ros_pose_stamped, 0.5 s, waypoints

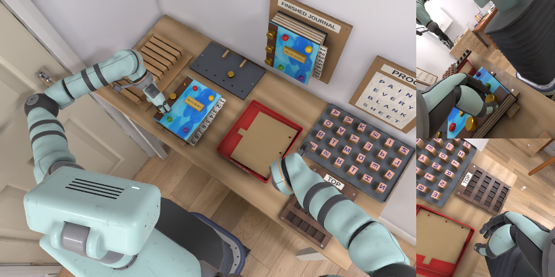R 395 -160 162, 29 64 -71, -28 -65 -70, 20, tips 13 23 104, 20 56 105, 5 56 105. L 424 284 60, -1 -1 -100, 16 99 -1, 15, tips 18 -25 104, 19 -54 106, 4 -50 104. Base. Camera 163 -223 1029, 24 29 -92, 54 -83 -12
right_pose: {position: {x: 0.3950, y: -0.1596, z: 0.1615}, orientation: {x: -0.905, y: 0.190, z: -0.080, w: 0.373}}
right_gripper: {position: 0.0201}
right_thumb: {thumb_x: 0.0130, thumb_y: 0.0234, thumb_z: 0.1040}
right_index: {index_x: 0.0196, index_y: 0.0562, index_z: 0.1049}
right_middle: {middle_x: 0.0054, middle_y: 0.0559, middle_z: 0.1054}
left_pose: {position: {x: 0.4239, y: 0.2841, z: 0.0599}, orientation: {x: -0.078, y: -0.997, z: 0.005, w: 0.003}}
left_gripper: {position: 0.0145}
left_thumb: {thumb_x: 0.0179, thumb_y: -0.0249, thumb_z: 0.1043}
left_index: {index_x: 0.0192, index_y: -0.0538, index_z: 0.1057}
left_middle: {middle_x: 0.0043, middle_y: -0.0502, middle_z: 0.1041}
base: {forward: 0.0000, left: 0.0000, turn_left: 0.000}

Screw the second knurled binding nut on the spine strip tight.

right_pose: {position: {x: 0.3938, y: -0.1602, z: 0.1621}, orientation: {x: -0.904, y: 0.190, z: -0.081, w: 0.373}}
right_gripper: {position: 0.0203}
right_thumb: {thumb_x: 0.0130, thumb_y: 0.0226, thumb_z: 0.1038}
right_index: {index_x: 0.0196, index_y: 0.0561, index_z: 0.1049}
right_middle: {middle_x: 0.0054, middle_y: 0.0564, middle_z: 0.1052}
left_pose: {position: {x: 0.4226, y: 0.2839, z: 0.0593}, orientation: {x: -0.272, y: -0.962, z: 0.003, w: 0.002}}
left_gripper: {position: 0.0001}
left_thumb: {thumb_x: 0.0128, thumb_y: -0.0558, thumb_z: 0.0899}
left_index: {index_x: 0.0172, index_y: -0.0352, index_z: 0.0980}
left_middle: {middle_x: 0.0044, middle_y: -0.0392, middle_z: 0.0984}
base: {forward: -0.0001, left: 0.0000, turn_left: 0.000}
